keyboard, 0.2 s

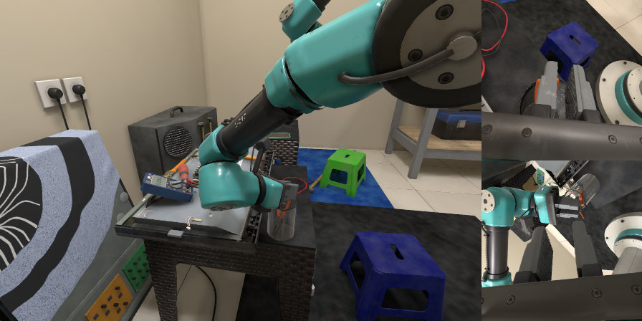R 123 112 646, -39 80 -46, 63 60 49, 26. L 107 294 486, 79 35 50, 56 -11 -82, 13. Camera 413, -1 40 92, 100 2 0

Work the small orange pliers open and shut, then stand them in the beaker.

L> a1 r1 z7
